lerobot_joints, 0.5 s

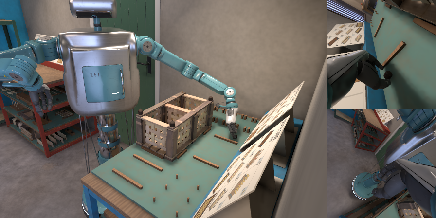R joints 82 54 -74 108 121 -110 -105, 332 -258 279, 0 0 -100, -97 25 0, 38, tips 15 20 124, 24 73 125, 6 73 126. L joints 6 61 -3 52 109 -47 -106, 410 644 45, 28 30 -91, -74 67 0, 23, tips 15 -21 124, 16 -73 125, 6 -44 74. Torso joints 374. Base. Camera 1218 -63 655, -85 30 -43, 33 94 2
{"right_j1.pos": 82.4, "right_j2.pos": 54.2, "right_j3.pos": -74.3, "right_j4.pos": 107.6, "right_j5.pos": 120.8, "right_j6.pos": -110.2, "right_j7.pos": -104.6, "right_grip.pos": 39, "right_thumb_x.pos": 15.1, "right_thumb_y.pos": 20.4, "right_thumb_z.pos": 124.3, "right_index_x.pos": 23.9, "right_index_y.pos": 73.0, "right_index_z.pos": 125.4, "right_middle_x.pos": 6.0, "right_middle_y.pos": 73.4, "right_middle_z.pos": 125.7, "left_j1.pos": 6.3, "left_j2.pos": 60.6, "left_j3.pos": -2.8, "left_j4.pos": 52.4, "left_j5.pos": 108.6, "left_j6.pos": -47.4, "left_j7.pos": -105.5, "left_grip.pos": 23, "left_thumb_x.pos": 15.1, "left_thumb_y.pos": -20.9, "left_thumb_z.pos": 124.4, "left_index_x.pos": 15.5, "left_index_y.pos": -73.0, "left_index_z.pos": 125.3, "left_middle_x.pos": 6.1, "left_middle_y.pos": -43.8, "left_middle_z.pos": 74.3, "t1.pos": 374.4, "forward.pos": 0.0, "left.pos": 0.0, "turn_left.pos": 0.0}

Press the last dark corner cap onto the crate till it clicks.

{"right_j1.pos": 82.4, "right_j2.pos": 54.2, "right_j3.pos": -74.3, "right_j4.pos": 107.6, "right_j5.pos": 120.8, "right_j6.pos": -110.2, "right_j7.pos": -104.6, "right_grip.pos": 40, "right_thumb_x.pos": 15.0, "right_thumb_y.pos": 19.8, "right_thumb_z.pos": 124.4, "right_index_x.pos": 23.9, "right_index_y.pos": 73.2, "right_index_z.pos": 125.4, "right_middle_x.pos": 5.9, "right_middle_y.pos": 73.4, "right_middle_z.pos": 125.7, "left_j1.pos": 9.1, "left_j2.pos": 58.2, "left_j3.pos": -3.5, "left_j4.pos": 48.4, "left_j5.pos": 107.9, "left_j6.pos": -48.0, "left_j7.pos": -108.7, "left_grip.pos": 19, "left_thumb_x.pos": 15.2, "left_thumb_y.pos": -23.6, "left_thumb_z.pos": 124.4, "left_index_x.pos": 15.6, "left_index_y.pos": -70.9, "left_index_z.pos": 125.3, "left_middle_x.pos": 6.1, "left_middle_y.pos": -43.8, "left_middle_z.pos": 74.8, "t1.pos": 374.4, "forward.pos": 0.1, "left.pos": 0.0, "turn_left.pos": 0.0}
